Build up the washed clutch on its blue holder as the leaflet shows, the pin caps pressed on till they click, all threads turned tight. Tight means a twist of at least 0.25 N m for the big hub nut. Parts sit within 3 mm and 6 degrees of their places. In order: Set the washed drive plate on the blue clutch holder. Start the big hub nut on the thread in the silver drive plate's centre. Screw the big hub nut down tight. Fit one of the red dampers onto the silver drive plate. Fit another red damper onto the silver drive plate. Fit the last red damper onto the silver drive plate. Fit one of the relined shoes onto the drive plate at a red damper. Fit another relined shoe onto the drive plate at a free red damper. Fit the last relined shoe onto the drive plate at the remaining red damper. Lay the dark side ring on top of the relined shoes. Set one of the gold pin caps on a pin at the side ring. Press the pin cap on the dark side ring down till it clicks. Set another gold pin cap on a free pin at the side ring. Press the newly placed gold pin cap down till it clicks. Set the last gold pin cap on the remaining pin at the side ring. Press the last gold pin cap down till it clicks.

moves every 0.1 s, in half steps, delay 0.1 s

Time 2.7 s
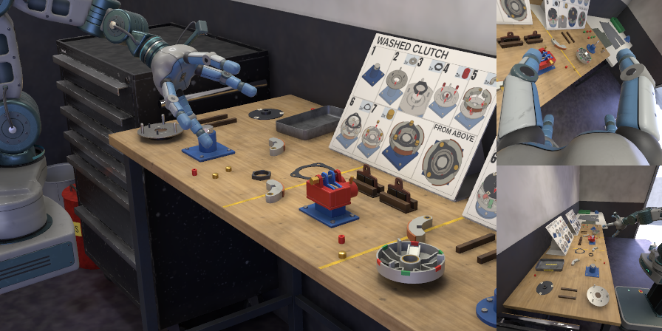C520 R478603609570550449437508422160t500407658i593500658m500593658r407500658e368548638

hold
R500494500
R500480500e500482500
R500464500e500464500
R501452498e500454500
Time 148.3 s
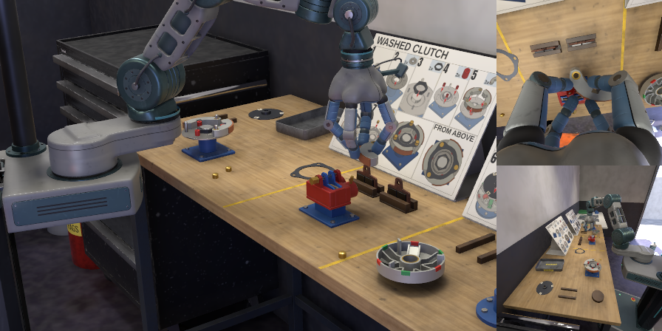C520 R542626613502600500464501407037t500473655i533500657m500529656r485500650e478549640

R414488584501474503500
R412490583502474501500
R412492583500476500500
R413492585499476502500
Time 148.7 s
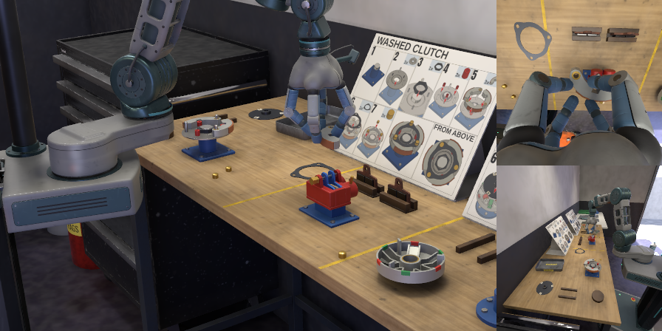C520 R524624631503600501482501402037t500473655i533500657m500529656r485500650e460540654

R413494585499476502500
R414496584500476500500
R412498583500476500500
R412498583499474502500
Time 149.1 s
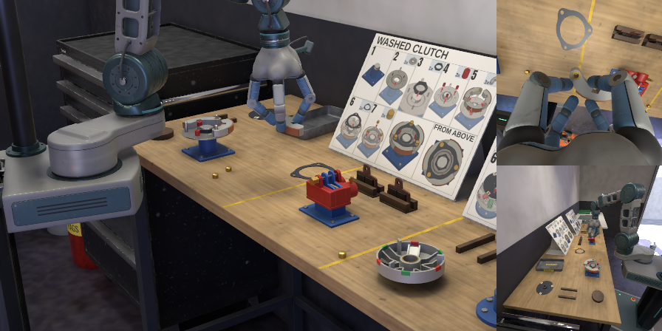C520 R505623649504600500500500400037t500473655i533500657m500529656r485500650e440535666

R415500582499474502500
R415500582500476500500e408500539
R414500584500476500500
R411502584500474500500
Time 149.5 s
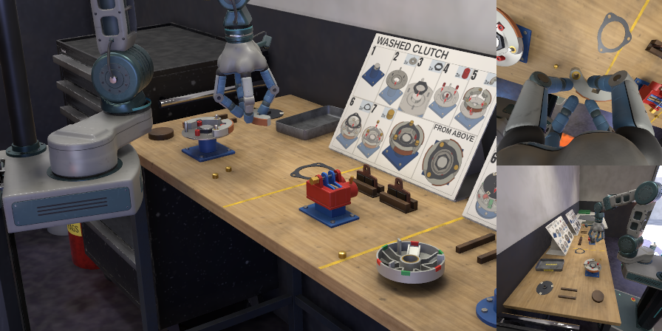C520 R487623666504600500518500402037t500473655i533500657m500529656r485500650e419534675

R415504582500474500500
R415506582500474500500
R415508582500474500500
R415512582500474500500
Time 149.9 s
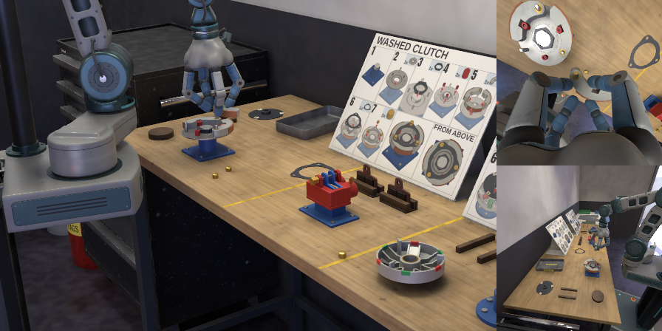C520 R468624684505600501537499407037t500473655i533500657m500529656r485500650e399535677

R418520580500472500500e446496489
R425530572500474500500e463490497
R448540548500482500500e487490502
R477544524500490500500e506494506
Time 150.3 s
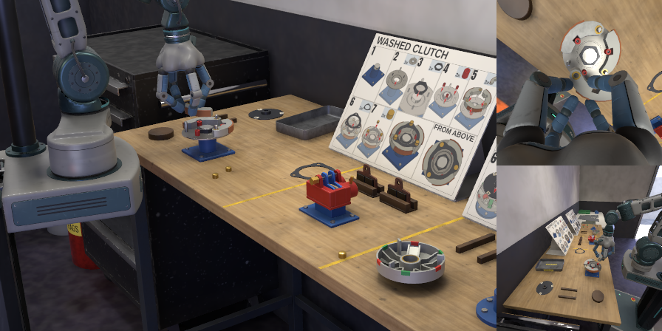C520 R451631700505600501554498416037t500473655i533500657m500529656r485500650e387535675

R494532506
hold
hold
hold
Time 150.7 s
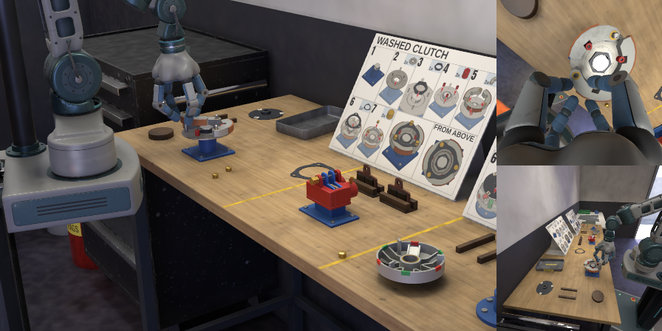C520 R450635701505600501556498417037t500473655i533500657m500529656r485500650e389534676

hold
R501502498
R503504499501498498500
R502508501
R500512500
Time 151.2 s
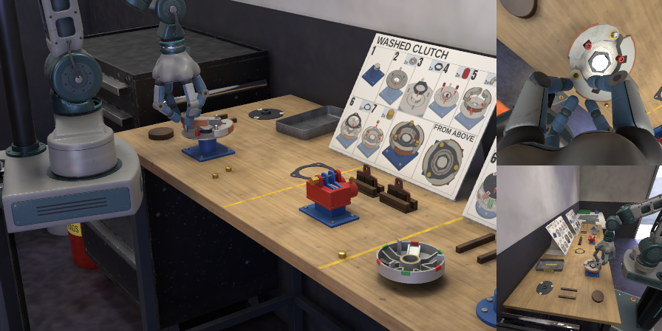C520 R450636701505600501556498417037t500473655i533500657m500529656r485500650e389534676

R500518500
R500524500
R500528500
R500528500
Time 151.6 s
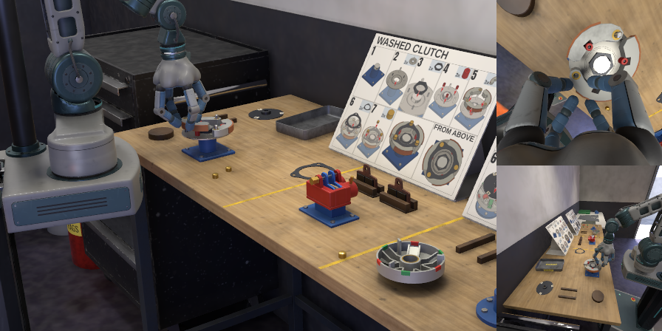C520 R450639701505600501556498417037t500473655i533500657m500529656r485500650e391534677

R500516500
hold
hold
R500500500
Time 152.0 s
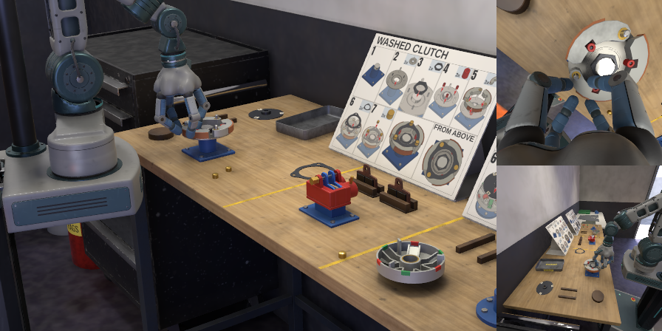C520 R450643701506600501556498417037t500473655i533500657m500529656r485500650e394534678

Rt500503499i486500495m500489496r495500503
Rt500497501i496500498m500499499r486500505
Rt500492502i502500500m500506501r481500506
Rt500492502i502500500m500507501r484500505
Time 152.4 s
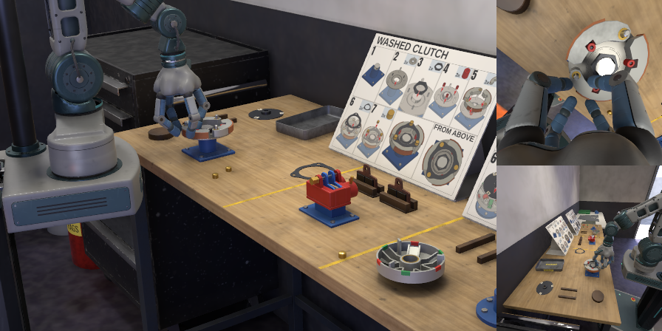C520 R450643701505600501556498417040t500471656i534500657m500530657r477500654e394534678

Rt500493502i502500500m500507501
R501496498t500493500i507500500m500510500r491500501
R501470498t500483500i521500500m500520500r482500500
R504438498t500478500i532500499m500523500r476500500
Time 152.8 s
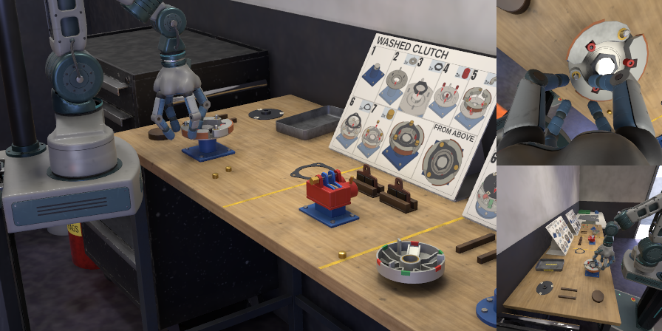C520 R450642701506600501556498417059t500461657i538500657m500540657r463500658e394534678

R518406492506492494500i521500500m500517500
R541392482512482488500i509500500e452504495
R576410466517468480500e477502515
R605438452516458470500i498500500e513500529
